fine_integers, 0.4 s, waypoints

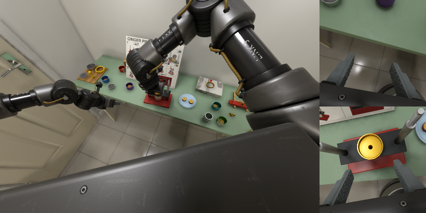R 519 -78 157, 38 -19 -91, -45 -90 0, 74. L 557 195 76, 46 -27 -85, -50 -87 0, 65. Base. Camera 118 -15 648, 51 -11 -85, -21 -98 0
51872,-7785,15651,28949,-6814,6465,7352,55746,19517,7624,27916,-7432,7984,6496,0,0,0

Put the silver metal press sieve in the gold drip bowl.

50860,-9882,15185,29655,-4423,6952,7352,60599,20508,7959,28158,-6708,8319,7223,7,-1,0
